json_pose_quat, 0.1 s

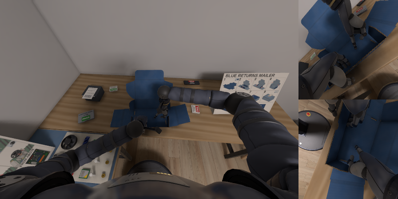R 442 -138 58, -24 -66 -71, 25 67 -70, 0, tips 30 83 88, 27 150 88, 5 40 64, -10 38 59, -21 38 54. L 375 30 48, -7 0 -100, -99 13 7, 40, tips 15 -19 125, 21 -74 125, 4 -74 125, -12 -75 121, -28 -77 109. Base. Head -1 52. Camera 125 -1 664, 61 -1 -79, -1 -100 0
{"right": {"position": [0.442, -0.138, 0.058], "rotation": [0.065, -0.164, -0.910, 0.374], "gripper": 0.000, "thumb": [0.030, 0.083, 0.088], "index": [0.027, 0.150, 0.088], "middle": [0.005, 0.040, 0.064], "ring": [-0.010, 0.038, 0.059], "little": [-0.021, 0.038, 0.054]}, "left": {"position": [0.375, 0.030, 0.048], "rotation": [0.026, 0.658, -0.752, -0.024], "gripper": 0.040, "thumb": [0.015, -0.019, 0.125], "index": [0.021, -0.074, 0.125], "middle": [0.004, -0.074, 0.125], "ring": [-0.012, -0.075, 0.121], "little": [-0.028, -0.077, 0.109]}, "base": [0.000, 0.000, 0.000], "head": [-0.010, 0.911]}

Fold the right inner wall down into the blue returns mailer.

{"right": {"rotation": [0.066, -0.164, -0.909, 0.378], "thumb": [0.030, 0.083, 0.087], "index": [0.030, 0.147, 0.093], "little": [-0.020, 0.038, 0.055]}, "left": {"position": [0.370, 0.030, 0.053], "rotation": [0.026, 0.657, -0.753, -0.024], "thumb": [0.015, -0.019, 0.124], "little": [-0.028, -0.076, 0.109]}}
